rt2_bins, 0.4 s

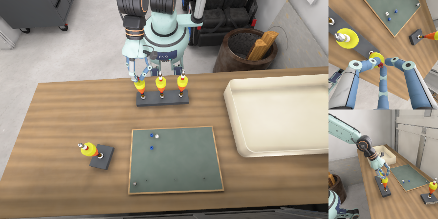R 432 -128 185, 39 -11 -91, 21 -96 21, 14, tips 0 -16 146, 11 7 145, -13 8 146. Base. Camera 842 -24 689, -46 -1 -89, 5 100 -4

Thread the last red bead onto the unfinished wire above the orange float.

0 149 126 135 126 131 143 232 128 127 128 129 128 128 126 129 129 128 128 128
